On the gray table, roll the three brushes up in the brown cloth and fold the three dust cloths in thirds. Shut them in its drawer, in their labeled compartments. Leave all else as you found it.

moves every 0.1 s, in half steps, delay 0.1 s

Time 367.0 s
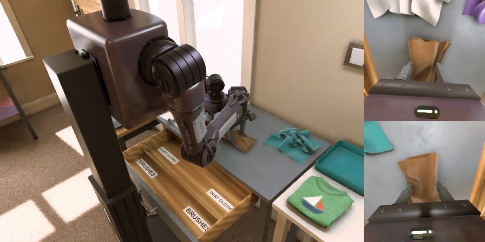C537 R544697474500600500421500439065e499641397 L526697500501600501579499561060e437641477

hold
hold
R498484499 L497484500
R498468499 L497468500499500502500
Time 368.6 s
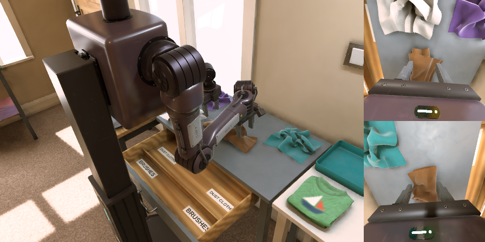C537 R551685466507600506421509440065e494642392 L520685508507600505579491561060e431642476

hold
hold
hold
hold
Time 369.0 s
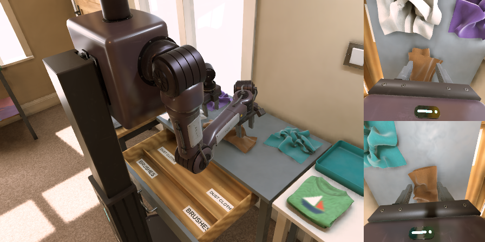C537 R551685466507600505421509440065e494642392 L520685508507600505579491561060e431642476

hold
L518508503499510502495
L536516510498520503500
L543518513499522504500
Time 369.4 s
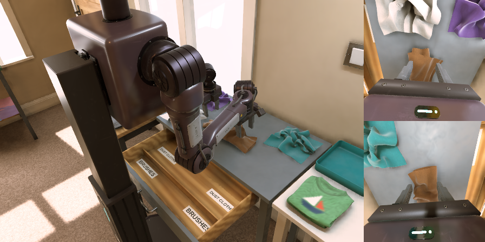C537 R551685466507600506421509440065e494642392 L522686508506600504582493556060e436642477

L541520512499524504500
L540520510498524503500
L538520509499522502500
L530522507499518502500
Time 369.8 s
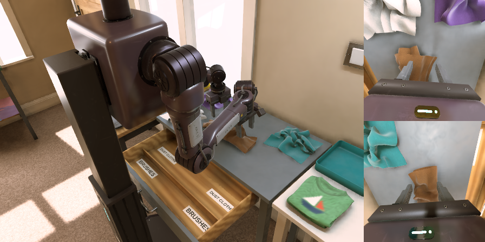C537 R552685466507600505421509440065e494642392 L531690511503600502590496543060e444640481

L519526505498514503495
L515530504498510503500
L510530503499510502495
L506530502
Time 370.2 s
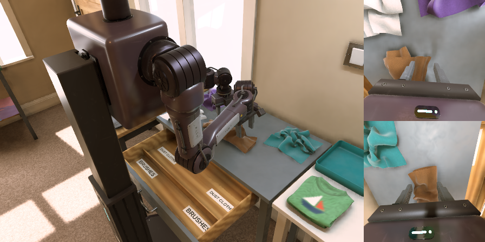C537 R551685466507600505421509440065e494642392 L536697512500600500595500532050e450637485

L500530500500502500495
L497520500
L497506500500500500494
hold
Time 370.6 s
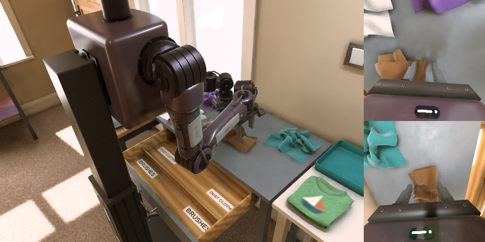C537 R551685466507600505421509440065e494642392 L537703513500600500596500529040e452636487

hold
hold
L498500499
L498502499
L498502499
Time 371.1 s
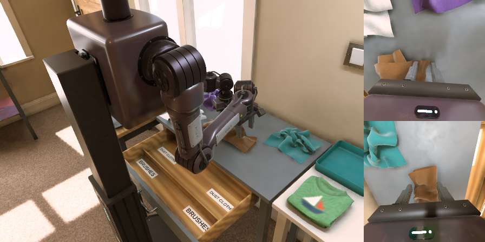C537 R551685466507600505421509440065e494642392 L537703513500600500596500529034e452636487

L498502499
hold
L498502499
hold
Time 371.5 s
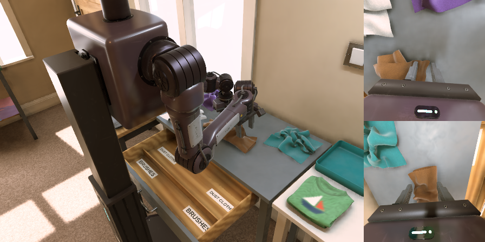C537 R551685466507600506421509440065e494642392 L537704513500600500596500529034e452636487

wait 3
L498500499500500500497
L498500499500500500508
hold
hold
